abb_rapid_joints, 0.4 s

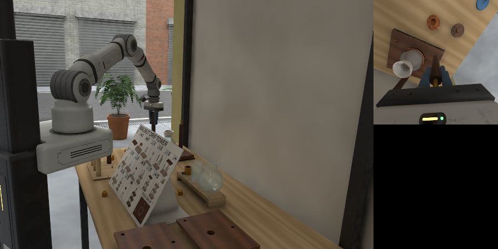R joints -16 61 67 0 52 -166, 716 194 904, 0 0 -100, -5 100 0, 23. Torso joints 599. Base. Camera -591 -984 1293, 79 57 -22, 59 -81 3
MoveAbsJ [-16.5,61.5,66.8,-0.2,51.7,-166.4], vmax, fine, tool0;
g_MoveTo 23.3;
Set_torso [599.0];
Set_base [0.0,0.0,0.0];

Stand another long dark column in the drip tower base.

MoveAbsJ [-16.4,62.5,65.6,-0.2,51.8,-166.5], vmax, fine, tool0;
g_MoveTo 17.1;
Set_base [0.2,0.0,0.0];
